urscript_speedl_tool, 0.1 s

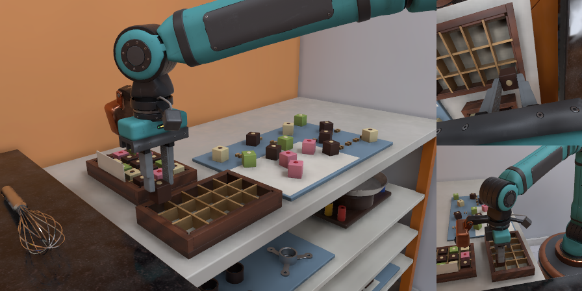R -113 282 610, 0 100 0, -73 0 -68, 29. Camera 371, -1 34 94, 100 3 0

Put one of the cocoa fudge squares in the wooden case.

speedl(in_tool([-0.004, -0.002, 0.053, 0.00, 0.00, 0.00]), a=5)
rq_move(192)
